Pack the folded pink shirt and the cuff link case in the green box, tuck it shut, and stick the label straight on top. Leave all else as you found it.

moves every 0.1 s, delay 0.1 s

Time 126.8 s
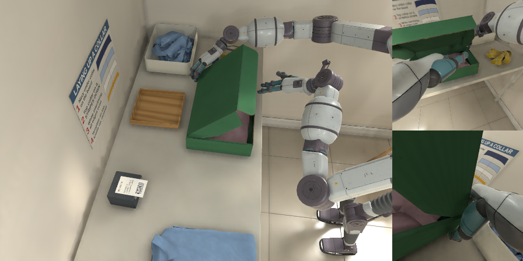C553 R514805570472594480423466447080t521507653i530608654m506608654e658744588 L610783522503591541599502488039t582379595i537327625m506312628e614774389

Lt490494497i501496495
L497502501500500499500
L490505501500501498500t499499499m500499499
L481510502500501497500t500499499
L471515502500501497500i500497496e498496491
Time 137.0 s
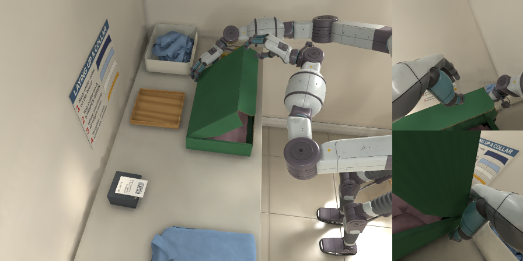C553 R515805570472594480423466447080t521507653i530608654m506608654e658744588 L566738541434562542564576490048t521476653i530408654m506408654e594738402

L496513500e501504497
L497509500e501503498
L498508501e501504499
L499508501501500501500e501504499
L501512500
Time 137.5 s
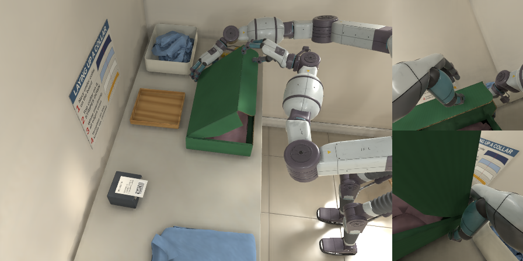C553 R514805570472594480423466447080t521507653i530608654m506608654e658744588 L565743541433562542564576490048t521476653i530408654m506407654e595740402

L500516500500500502500
L499517500
Ri500500501 L496517501499500495500e502505499
L494513501498500487500
L493509502498500483500
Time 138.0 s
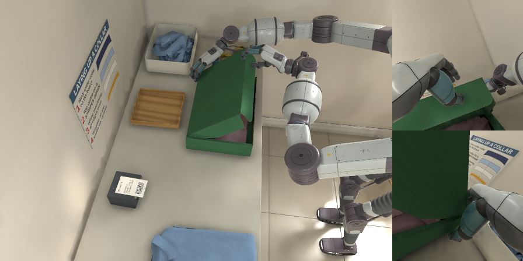C553 R514804570472594480423466447080t521507653i529608655m506608654e658744588 L564751541438567541569571489048t522476653i530408654m506407654e596743401

L494511502498501484500e499498501
L497512501498501489500t499500501
Ri501500499 L500514500499500495500t500500501
L503516499
L504517499500500502500t500498500
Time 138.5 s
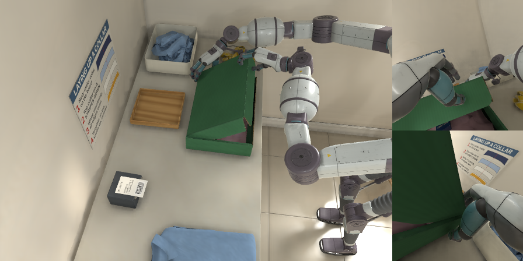C553 R515805570472594480423466447080t521507653i530609654m506608654e658744588 L564758541451578540581558487050t521479654i530408654m506407654e597745401

L504519499500500504500e504510498
Ri500499500 L505520499501499505500t499497499e505510498
L505520499501499507500t499496499e506512498
L505522499501500508500e506513498
L506525499502500509500e507515498
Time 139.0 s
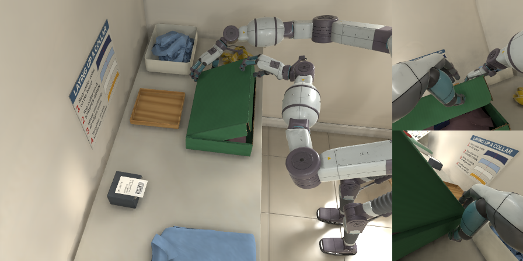C553 R514805570472594480423466447081t521507653i530609654m506608654e658744588 L568768540444573540575565488048t522477653i530408654m506407654e600751400

L506524499502500509500t498497500e507515499
Ri501498501 L505524499501500509500e508514500
L504524499501500509500e508514501
Ri501497501 L502521500e506511501
L502520500e505509501
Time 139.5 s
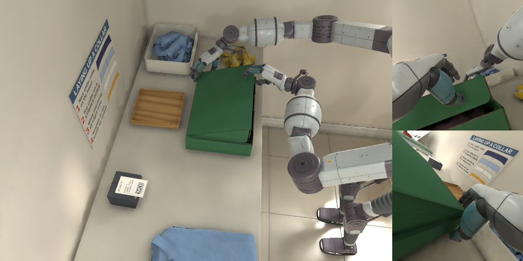C553 R514805570472594480423466447081t521507653i530610655m506608654e658744588 L571779540435564542566574489048t522476653i530408654m506407654e603758400

Ri501496500 L500516500500499498500e504506501
Ri501495500 L498515500499499495500
L498514500499500493500
L499512500499500492500
L501507500499500495500t498499499
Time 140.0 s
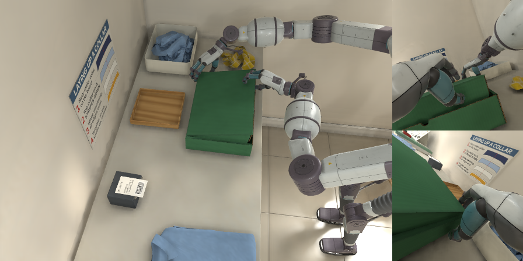C553 R514805570472594480422466447081t521507653i530609655m506608654e658744588 L572787540443571541574566489047t522476653i530408654m506407654e605761400

L505502499t498501499i500498500m500498500
L512500498t498504499i500496500m500496500e500500499
Ri500496500 L516501496499500501500t498504500i500496500e500501500
L513506494496500503500t500504500e500501499
L508513491492500506500t501502501e500500499
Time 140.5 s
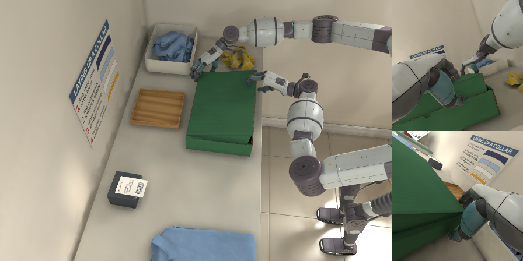C553 R514805570472594480423466447079t521507653i530607655m506608654e658744588 L577788538442572539573567487056t520479653i530404654m506402654e606762400

L502519489489500507500e499498499
Ri500499500 L499523488488499507500m500502500e500499500
L498523491490499506500t501500500m500503500e501501501
Ri500500501 L499521495494500503500e502503501
Ri500501500 L500519498497500501500e503505501
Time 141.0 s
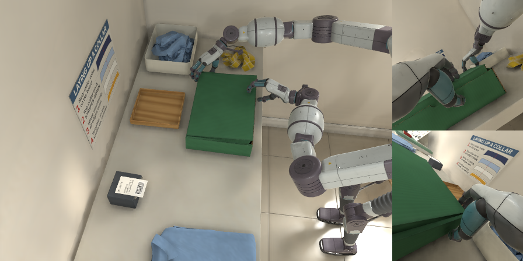C553 R514805570472594480423466447079t521507653i530606655m506608654e658744588 L577799533433570527565572475057t521480653i530404654m506403655e606762400

L499518499e504506501
L499513500m499503500e503505501
L499509500
Ri500501500
hold
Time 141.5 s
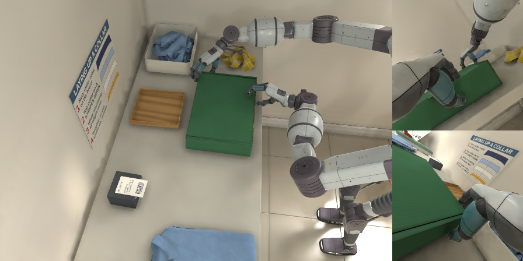C553 R515805570472594481423466447080t521507653i530607655m506608654e658744588 L577803532432569526564572475058t521481653i530403654m505402655e607764400

Lm500505500
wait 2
Li500502500m500506499
R500500500
R501499499 Lm500507499
Li501502500
L499505499
R499500500i501500500 Lm500507499
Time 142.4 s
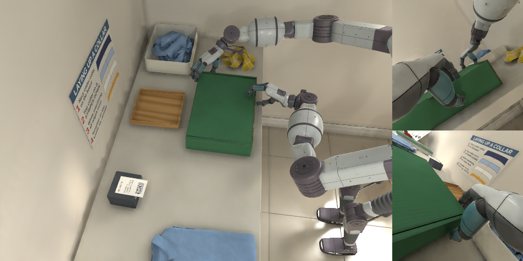C553 R515804570472594481423466447080t521507653i529609655m506608654e658744589 L577804532432569526564573475057t521480653i530404655m506402654e607764400

hold
R500497500 L499502500m500508499
R500493501 L499495500500500496500
R499484503 L499484500499500493500m500508499e494491497
R499473505i500499500 L499468499499500490500i499500500e490483496
R499464507 L499456500499500488500m500498501e487478497
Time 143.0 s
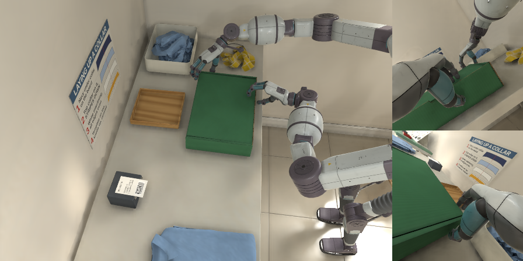C553 R514798571472594480423466447080t521507653i530609655m506608654e659741590 L577797532438574525570567474053t521481653i530405655m506410653e605760399

R500462507 L500455500498500487500i499499500m500495501e488478498
R500469505 L500461500498500489500i500499500m500494501e490481500
R499478504 L499472500499500492500e493486500
R499489503 L499485500499500495500
L499494500
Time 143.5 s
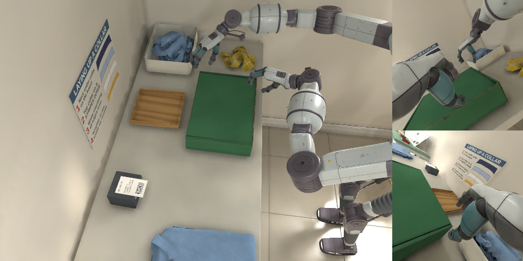C553 R514784574472594481423466447080t521507653i530608655m506608654e659734593 L577780532452585523580553473056t521480653i530404655m506404655e600752399

hold
L500500500
hold
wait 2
R500500500 Lt500503501i499496501m500504498
Lt500512502i497486502m500521487
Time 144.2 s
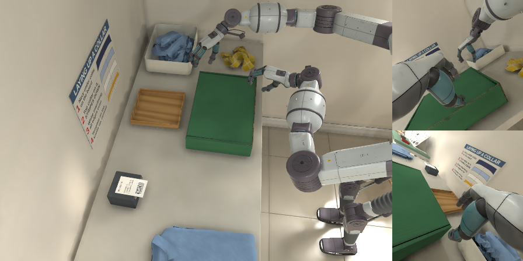C553 R514783574472594480423466447080t521507653i530608655m506608654e659734593 L577780532452585523580553473057t521481653i530403655m506404654e600752399

Lt500519501i494474500m502538464
Lt500528498i493474498m502536452
Lt500523497i495484497m502518458
Li497491497m501506473
hold
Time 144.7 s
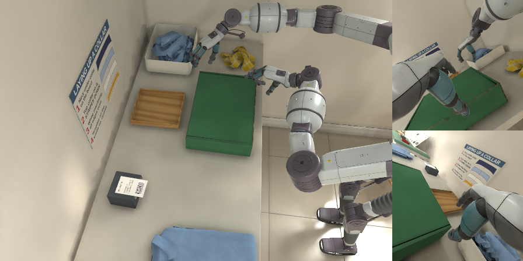C553 R514783574472594480423466447080t521507653i530608655m506608654e659734593 L577780532452585523580553473083t521513652i522374654m508444599e600752399

Lm501501494
Li500499500
hold
Lt500497501i500503501
R504499499500499500500 L497500497
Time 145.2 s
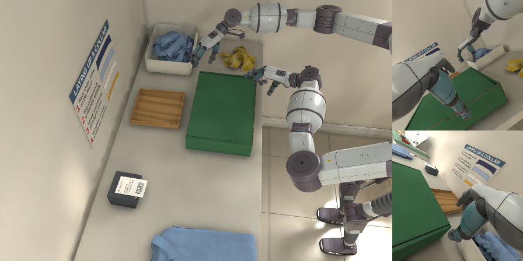C553 R514783574472594480423466447080t521507653i530608655m506608654e659734593 L577780532452585523580553473085t521514652i521371653m509445593e600752399

R510498499499497501500t500501500 L492500491t501500500i501500500
R520495498497494502500t500505500i500496500m500496500 L482500481500499499500t500498500i500501500e497495479
R532492498495491503500t500506500i500495500m500495500 L473500471t500499500i500505501e495491469
R540489498494489504500t500506500i500495500m500495500 L466499464499499499500t500491503i500513503m500500498e496489461
R544489497493487504500t500505500i500495500m500495500 L464499460499499499500t500496501i500505501m499500500e498490459
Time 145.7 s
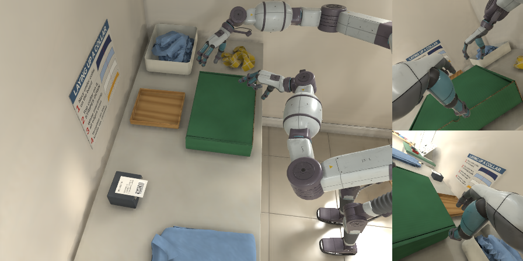C553 R527780572470591472431459440071t521513653i530604655m506604654e670736599 L566780521453585521581552473077t521510653i522378655m509445593e598749386

R544488496492487505500t500507500i500495500m500493500 L462498459499498499500t500494500i500503500e500489459
R545489496492487504500t500504500i500495500m500495500 L462500459499498498500i500500499m500500501e501489461
R543489497493487504500t500506500i500493500m500493500 L461499460t500497499i500503499e502487462
R542490497493487504500t500508500i500491500m500495500 L462500460499499499500t500496500i500503500e503488463
R534492497494489503500t500509500i500495500m500495500 L462500459499498499500t500494500i500505500e504488466
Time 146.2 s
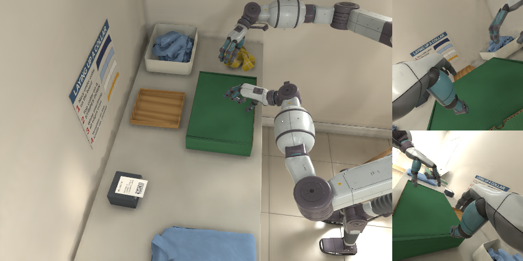C553 R550773569470584455450446432053t522521653i530594655m506595655e686737605 L546779499454587519583549474067t522502653i522384654m509445593e599742365

R523495498496492501500t500503500i500495500m500495500 L462500459500498498500t500494501i500506501m500500499e505488468
R512497499497495500500t500502500i500496500m500495500 L461499460500498498500t500488501i500512501m500500497e505487469
Rt500498500i500499500m500499500 L461500460t500498500i500502500m500501500e505488472
Rt500507499i500496499m500498499 L461500460499499499500t500498499i500502499m500500501e506488474
Rt500501500i500499500m500499500 L462500459499498499500t500499499i500500499e506488476
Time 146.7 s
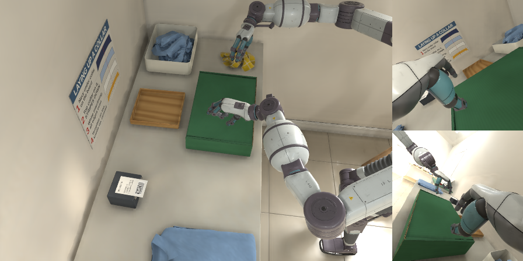C553 R557772569473582449456443431044t522526653i530589654m506590654e689737606 L525779477456588516585547476055t522494654i522391655m509446592e602736349

Rt500501500m500499500 L462498459499498499500t500497500i500504500e506488478
Rt500507499i500494499m500496499 L462500459499498498500t499495500i499504500e505489480
Rt500500501i500501500m500499500 L462498460t499495500i499506500e505488483
Rt500504500i500497500m500498500 L462500460500499499500t500495500e505489484
Rt500496501i500504501m500501501 L461499460499498499500t500496500i500505500e503489487
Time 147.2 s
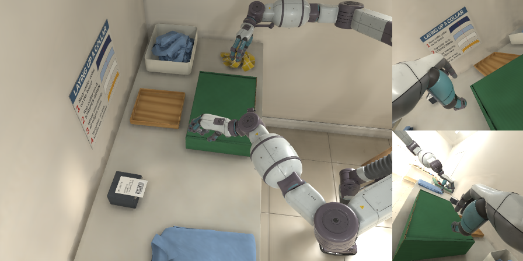C553 R556771569473582449456442431037t521530653i530586654m506587654e689737606 L505779455458590513587544478046t521488653i521398654m509445593e604729339

Rt500498500 L462501459t500495500i500504500e502490490
L462499460499498499500t500496500i500505500e502490491
R500499500i500501500m500501500 L461498459t500496500e501489494
L462501460500499499500t500499500
L462500460500498499500t500493499i501508499m500500498
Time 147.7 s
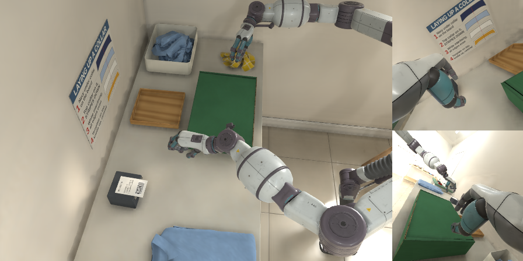C553 R557771568473582449456443431040t521528653i530588655m506588654e689737606 L484778433460591511589542480038t521483653i521404654m509445593e605724336

L463500460499498498500t500499500i500501500m500501500
L462499460t500498500i500502500e494488504
L461500462499498499500i500496501m500500501e493487508
L462502464e491490513
L463507474i500498500
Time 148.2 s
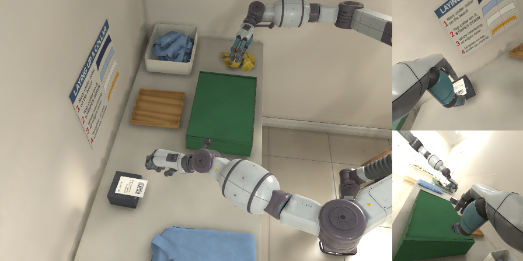C553 R557772568473582449456443431040t521528653i530588655m506588654e689737606 L463779412462592508590539482034t521480653i522405655m509446593e601718339

L464513487500499500500
L471517498
L479513503
L489507502
L497503501
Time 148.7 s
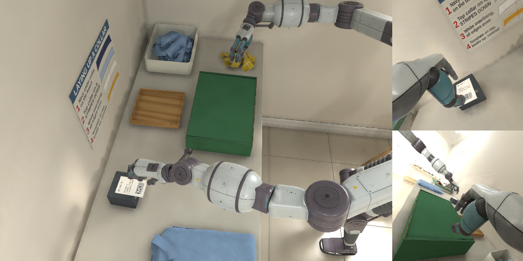C553 R556772569473582449456443431040t521528653i530588655m506588654e689737606 L450784409462592508591539483035t521480653i522404655m509446593e596719353

hold
hold
hold
hold
hold
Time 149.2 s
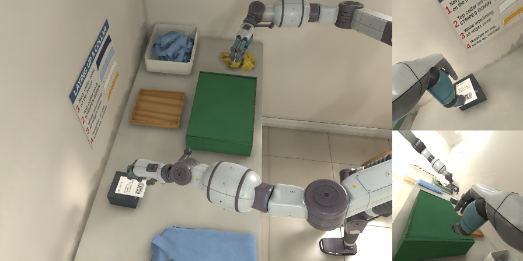C553 R557772568473582449456443431040t521528653i530588655m506588654e689737606 L450784409462592508591539483035t521480653i522404655m509446593e596720353

L499500502
hold
L500501501
hold
hold
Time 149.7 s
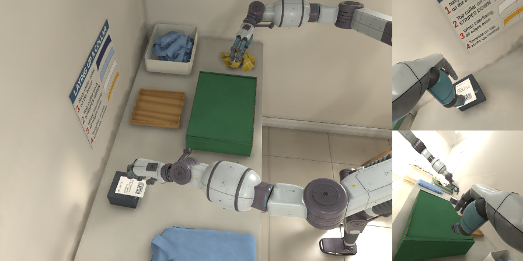C553 R557772568473582449456443431040t521528653i530588655m506588654e689737606 L450785409462592508591539483035t521480653i522404655m509446593e596720354

L498504500
L496510500
L494518500
L493522500
L496525501e497509516
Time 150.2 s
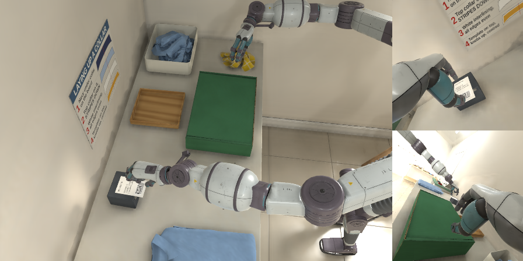C553 R557772568473582449456443431040t521528653i530588655m506588654e689737606 L447791409462592508591539483035t521480653i522404655m509446593e595723359

L498523500e498508513
L499516500e499508509
L499513500500500500500t501499500i500502500
L494509501t500496500i500503500
L490504502t501491499i501509499m500500497
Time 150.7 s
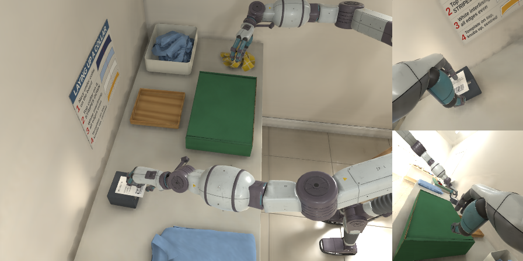C553 R557771568473582449456443431040t521528653i530588655m506588654e689737606 L446799409462592508591539483034t522480653i522405655m509446593e594727365

L490502503500500501500t500499500i500501500m499500500
L493500501500500502500t500498500i500502500m500500501
L498501500500500502500i500501500m500500502
L501500498500500502500t500493499i501508499m500500498
L502500498500500503500t500500501i500500501m500499500
